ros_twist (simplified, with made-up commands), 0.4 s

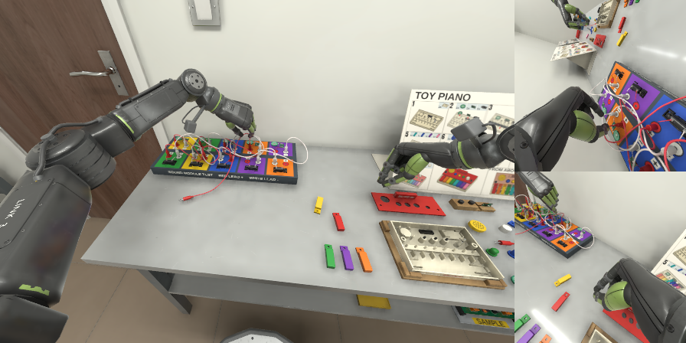R 467 -267 134, -9 36 -93, 97 23 0, 0, tips 14 40 123, 18 52 126, 6 44 68, -10 41 60, -22 41 55. L 662 103 122, 49 -11 -87, 17 99 -3, 6, tips 15 -32 125, 15 -62 125, 7 -43 74, -10 -40 66, -22 -39 59. Base. Head 6 42. Camera 106 6 464, 74 8 -67, 10 -100 0

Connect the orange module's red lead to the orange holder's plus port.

right_twist: {linear: {x: 0.001, y: 0.251, z: -0.027}, angular: {x: 0.14, y: 0.06, z: 0.12}}
right_gripper: {position: 0.013}
right_thumb: {thumb_x: -0.002, thumb_y: -0.037, thumb_z: 0.002}
right_index: {index_x: -0.006, index_y: 0.038, index_z: 0.001}
right_middle: {middle_x: 0.000, middle_y: 0.000, middle_z: 0.014}
right_ring: {ring_x: 0.000, ring_y: -0.004, ring_z: 0.010}
right_little: {little_x: 0.000, little_y: -0.003, little_z: 0.012}
left_twist: {linear: {x: -0.109, y: 0.097, z: 0.036}, angular: {x: -0.43, y: 0.35, z: 0.93}}
left_gripper: {position: 0.000}
left_thumb: {thumb_x: 0.000, thumb_y: -0.015, thumb_z: 0.000}
left_index: {index_x: 0.003, index_y: 0.013, index_z: 0.001}
left_middle: {middle_x: 0.000, middle_y: 0.000, middle_z: 0.000}
left_ring: {ring_x: 0.000, ring_y: 0.000, ring_z: 0.000}
left_little: {little_x: 0.000, little_y: 0.000, little_z: 0.000}
cmd_vel: {linear: {x: 0.000, y: 0.000}, angular: {z: 0.000}}
head: {pan: 0.00, tilt: 0.00}
